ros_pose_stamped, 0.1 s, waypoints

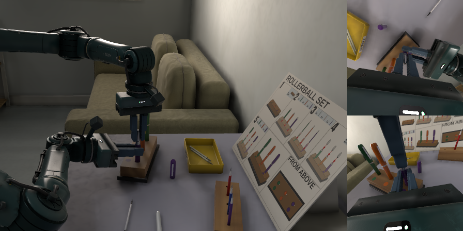R 507 46 80, 96 19 -20, 20 -98 2, 13. L 508 45 123, -1 1 -100, -99 -16 1, 11. Base. Camera 369 -802 548, 25 89 -39, 97 -25 5
right_pose: {position: {x: 0.5072, y: 0.0458, z: 0.0799}, orientation: {x: -0.769, y: -0.083, z: -0.631, w: 0.056}}
right_gripper: {position: 0.0128}
left_pose: {position: {x: 0.5084, y: 0.0451, z: 0.1232}, orientation: {x: 0.761, y: -0.649, z: -0.006, w: 0.001}}
left_gripper: {position: 0.0108}
base: {forward: 0.0000, left: 0.0000, turn_left: 0.000}

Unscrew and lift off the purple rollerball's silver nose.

right_pose: {position: {x: 0.5074, y: 0.0453, z: 0.0799}, orientation: {x: -0.770, y: -0.082, z: -0.631, w: 0.055}}
right_gripper: {position: 0.0000}
left_pose: {position: {x: 0.5087, y: 0.0445, z: 0.1226}, orientation: {x: 0.760, y: -0.650, z: -0.005, w: 0.000}}
left_gripper: {position: 0.0228}
base: {forward: -0.0001, left: -0.0001, turn_left: 0.000}
